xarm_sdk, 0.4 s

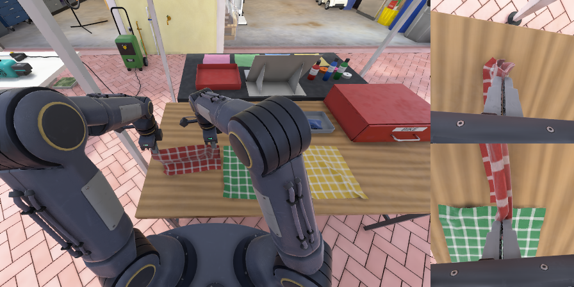R 462 7 162, 0 -15 -99, 100 8 -1, 2. L 440 251 154, 0 6 -100, 100 9 1, 2. Base. Head 0 52. Camera 48 1 692, 62 0 -78, 0 -100 0
right.set_servo_cartesian([462.1, 6.9, 162.2, -179.4, 8.4, 94.9])
right.set_gripper_position(16)
left.set_servo_cartesian([440.0, 251.2, 153.7, 179.6, -3.5, 95.1])
left.set_gripper_position(18)
base.move(0.0, 0.0, 0.0)
head.move(-0.1, 51.6)

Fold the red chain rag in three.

right.set_servo_cartesian([484.4, 9.4, 140.5, -179.7, 6.5, 94.9])
right.set_gripper_position(0)
left.set_servo_cartesian([462.4, 253.9, 138.1, 179.6, -4.5, 95.1])
left.set_gripper_position(0)
